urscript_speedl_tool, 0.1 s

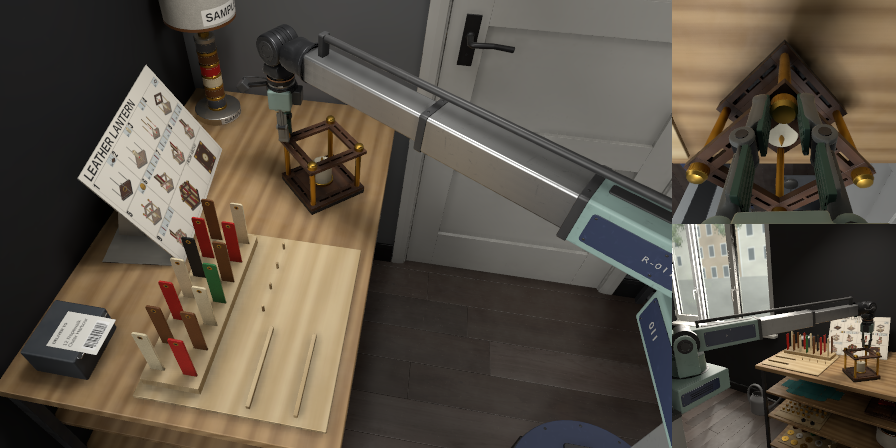R -118 756 999, 0 100 0, 15 0 99, 22. Base. Camera 917, 1 74 68, 100 -1 0

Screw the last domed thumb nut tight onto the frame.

speedl(in_tool([0.000, 0.000, 0.000, 0.00, 0.03, 2.06]), a=5)
rq_move(224)
set_base([0.000, 0.000, 0.00])
